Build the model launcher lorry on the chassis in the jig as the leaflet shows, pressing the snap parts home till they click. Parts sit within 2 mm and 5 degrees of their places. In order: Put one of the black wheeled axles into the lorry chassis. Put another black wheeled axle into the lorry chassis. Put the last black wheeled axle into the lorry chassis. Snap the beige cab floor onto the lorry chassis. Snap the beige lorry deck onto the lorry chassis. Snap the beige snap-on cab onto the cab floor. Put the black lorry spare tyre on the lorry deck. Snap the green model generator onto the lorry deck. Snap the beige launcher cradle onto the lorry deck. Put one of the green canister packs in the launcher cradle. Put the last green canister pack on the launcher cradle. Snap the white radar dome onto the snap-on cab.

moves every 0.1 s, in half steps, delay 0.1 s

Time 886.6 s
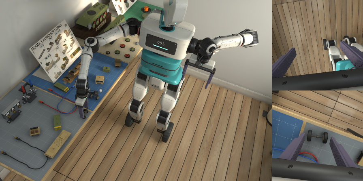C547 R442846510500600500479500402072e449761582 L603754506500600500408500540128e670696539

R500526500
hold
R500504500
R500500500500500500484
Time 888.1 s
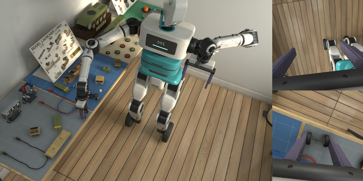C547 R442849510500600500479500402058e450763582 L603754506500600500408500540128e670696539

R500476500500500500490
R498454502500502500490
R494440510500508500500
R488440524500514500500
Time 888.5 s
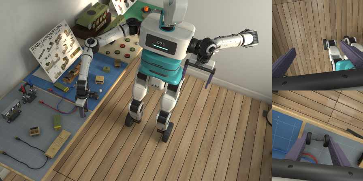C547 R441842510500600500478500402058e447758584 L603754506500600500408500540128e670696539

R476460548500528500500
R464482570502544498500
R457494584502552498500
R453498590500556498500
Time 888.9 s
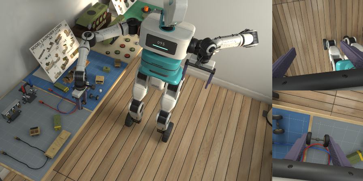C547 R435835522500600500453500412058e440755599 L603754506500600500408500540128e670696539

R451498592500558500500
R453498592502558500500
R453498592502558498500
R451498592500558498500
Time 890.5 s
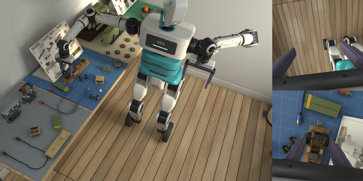C547 R400837589500600501407499537058e439748650 L603754506500600500408500540128e670696539

hold
hold
R506500514500502500500
R510504528500506500500e510498528
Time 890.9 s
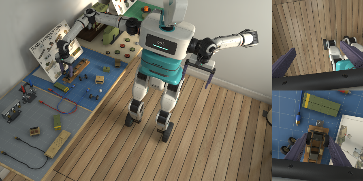C547 R400837590500600500407499537058e440748651 L603754506500600500408500540128e670696539

R510514528498506500500e510500522
R508524520498504498500e506500510
R504526510500502498500e500500502
R500522502e498504496
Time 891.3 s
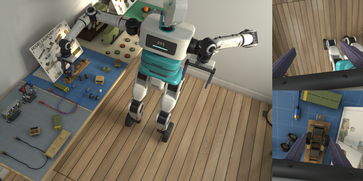C547 R402841595500600500409500541058e441748654 L603754506500600500408500540128e669696540

R500518500
R500518500
R500518500
R500516500
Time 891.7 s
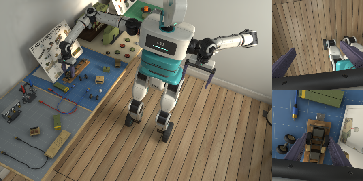C547 R402845595500600500409500541058e440748653 L603754506500600500408500540128e669696540

hold
R500502500
hold
hold
R500502500500500500510
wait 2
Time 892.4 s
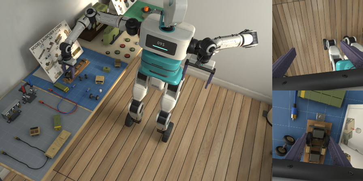C547 R402846595500600500409500541058e440749652 L603754506500600500408500540128e669696540

hold
R500502500
hold
R500488500
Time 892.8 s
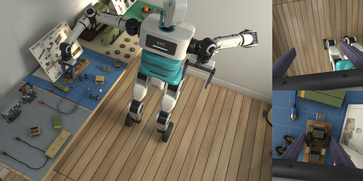C547 R402846595500600500409500541068e440749652 L603754506500600500408500540128e669696540

R500468500
R504454496500500500504
R512452488
R528460474500496500500
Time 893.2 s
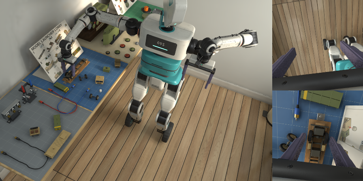C547 R403838594500600500409500541068e441747655 L603754506500600500408500540128e669696540

R548476454500494500500
R564490438500494500500
R572498430500494498500
R576504429500492498500
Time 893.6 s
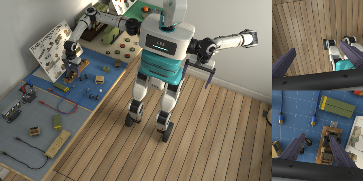C547 R418835579500600500407500536072e440748651 L603754506500600500408500540128e669696540

R576506429500492500500e484510452
R576506427500492500500e484508444
R576506427500492500500e486510440
R576506427500494498500e488510432
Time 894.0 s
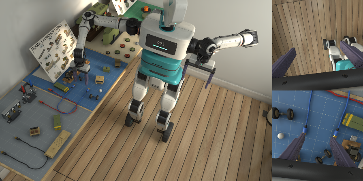C547 R435836564500600500405500530072e436751639 L603754506500600500408500540128e669696540

R574506429500494498500
R568506436500492500500
R560508444500494500500
R546510456498496498500
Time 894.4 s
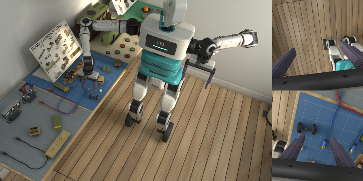C547 R449838550500600500403500526072e435753623 L603754506500600500408500540128e669696540

R528514474
R514512486498498500500
hold
hold
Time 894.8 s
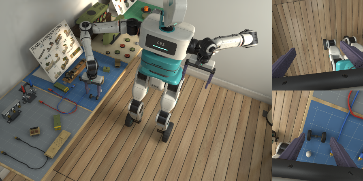C547 R452839547500600500403500525072e436755619 L603754506500600500408500540128e669696540

hold
R504514504
R508526506
R506534504
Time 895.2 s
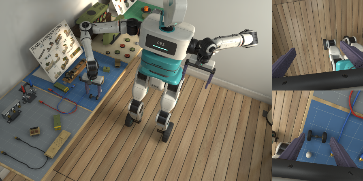C547 R453842548500600500403500525072e436756619 L603754506500600500408500540128e669696540

R502536500
R500530500
R500520500
R500510500500500500500
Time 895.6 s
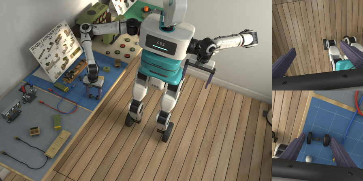C547 R453849548500600500403500525072e436758618 L603754506500600500408500540128e669696540

hold
hold
R500500500500500500484
hold
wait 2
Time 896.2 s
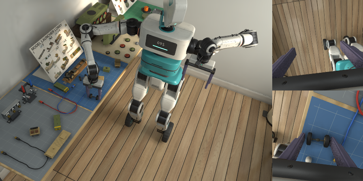C547 R453849548500600500403500525058e436758617 L603754506500600500408500540128e669696540

hold
hold
R500500500500500500497
hold
R500500500500500500497
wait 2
R500478500500500500490
R498454500500500500490
R494440508500500500490
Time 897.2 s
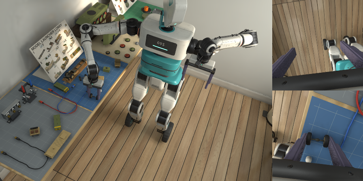C547 R453846548500600500403500525058e436757619 L603754506500600500408500540128e669696540

R490440522
R476456548502504500500
R466476570502506500500
R459486584500506500500
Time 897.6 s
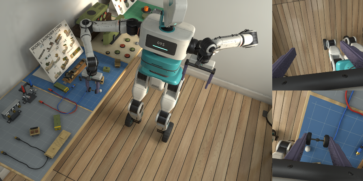C547 R449835556500600500404500526058e435752631 L603754506500600500408500540128e669696540

R455492590500506498500
R455494590502506498500
R457496590502506500500
R455498592500506502500
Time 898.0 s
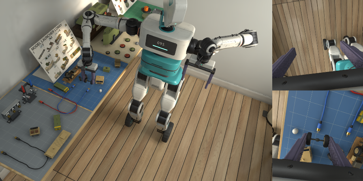C547 R439833575501600500405501531058e440748651 L603754506500600500408500540128e669696540

R455500592500506500500
R455502592502506500500
R455504590502508500500e538488566
R455504590502508500500
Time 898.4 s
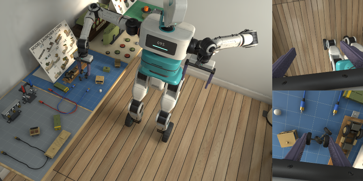C547 R429833596500600500406500535058e448744668 L603754506500600500408500540128e669696540

R455502590500506500500
R457504588500506500500
R461506580
R468510562502504502500e522498524
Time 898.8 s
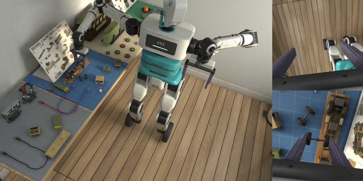C547 R418834618501600499408501540058e456741677 L603754506500600500408500540128e669696540

R478514544
R488522524
R494526510500502500500
R498518502
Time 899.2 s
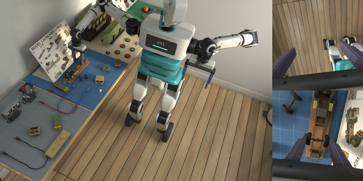C547 R415838624500600500409500541058e457741679 L603754506500600500408500540128e669696540

R500506500500500500500
hold
hold
hold
R500510500
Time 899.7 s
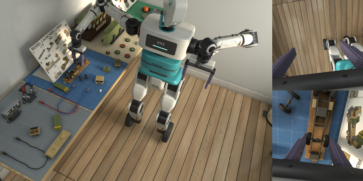C547 R415839624500600500409500542058e457741678 L603754506500600500408500540128e669696540

R500522500
R498524500
R500520500
R500518500
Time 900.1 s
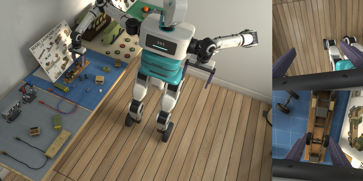C547 R415844624500600500409500542058e456742677 L603754506500600500408500540128e669696540

R500516500
R500510500
hold
hold
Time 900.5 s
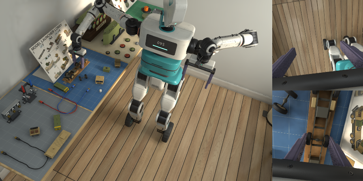C547 R415846624500600500409500542058e455742676 L603754506500600500408500540128e669696540

R500502500500498500510
hold
hold
hold
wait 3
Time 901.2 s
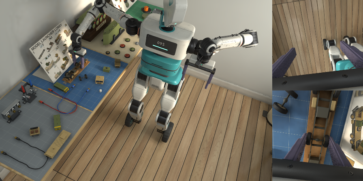C547 R415846624500600500409500541058e455742676 L603754506500600500408500540128e669696540

hold
hold
hold
R500488500
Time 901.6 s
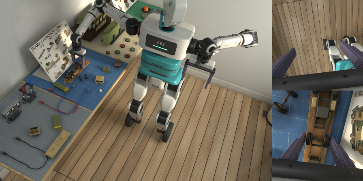C547 R415847624500600500409500541068e455742676 L603754506500600500408500540128e669696540

R500466500
R502452496500496500504e516502518
R506448488500488500500e512500512
R512458472500474500500e502498502
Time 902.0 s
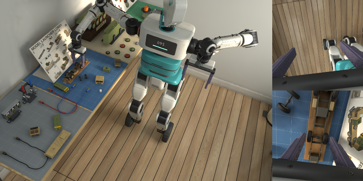C547 R415839623500600499408500539068e457741679 L603754506500600500408500540128e669696540

R518478454500456498500e486506486
R522492438500442500500
R526500434502434500500
R528502432500432500500
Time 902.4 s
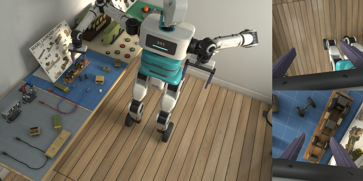C547 R420834613500600500400500503072e453742674 L603754506500600500408500540128e669696540

R528502432500432500500
R524504440500440500500
R520508454500454498500
R514516468500468498500
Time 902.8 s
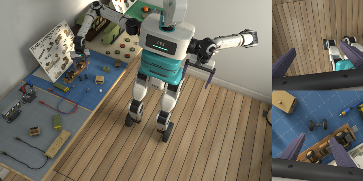C547 R426835598500600501412500453072e447744665 L603754506500600500408500540128e669696540

R508524478500478500500
R506522486498488500500
R502512494498496500500
hold
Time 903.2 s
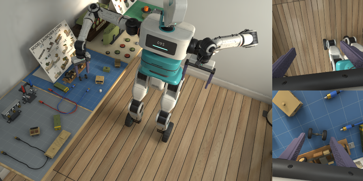C547 R427839594500600500418500443072e445745662 L603754506500600500408500540128e669696540

R500500500500500500500
hold
R500506500
R502520502
R502530502
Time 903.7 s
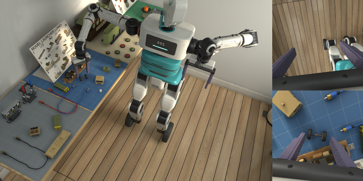C547 R427841594500600500418500443072e444745661 L603754506500600500408500540128e669696540

R502536502
R500532502
R500524500
R500514500
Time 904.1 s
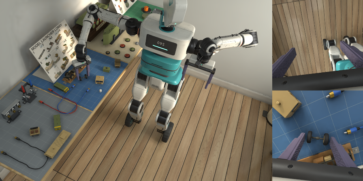C547 R427848595500600500418500443072e443746659 L603754506500600500408500540128e669696540

R500506500
hold
hold
R500500500500500500484
hold
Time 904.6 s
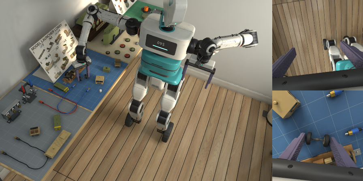C547 R427849595500600500418500443072e443746659 L603754506500600500408500540128e669696540

hold
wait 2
R500498500500500500497
R500498500500500500497
R500500500500500500497
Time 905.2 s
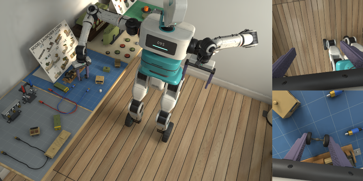C547 R427849595500600500418500443058e443746659 L603754506500600500408500540128e669696540

hold
R500490500500500500490
R500468500500500500490
R498448504500504500490
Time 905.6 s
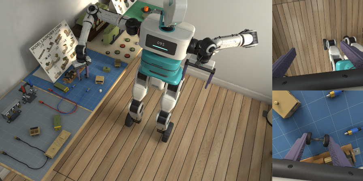C547 R427846595500600500418500443058e444746660 L603754506500600500408500540128e669696540

R498436512500508500500e516496532
R494440528500520500500e524496540
R490462550500538500500e530490544
R486480568502552500500e536490552
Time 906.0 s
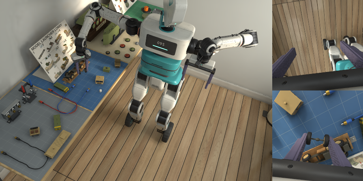C547 R426834601500600500409500458058e449744669 L603754506500600500408500540128e669696540

R485486578500560498500e542488552
R483490582500564498500e544486550
R483496586502564500500
R485500582502562500500
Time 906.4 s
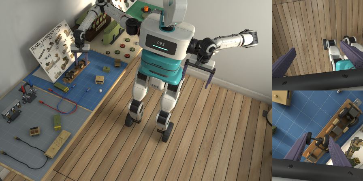C547 R422832621501600500401501511058e459741680 L603754506500600500408500540128e669696540

R485502576500556500500
R486508560500544500500
R492518538502530500500e514502512
R494526522502516502500
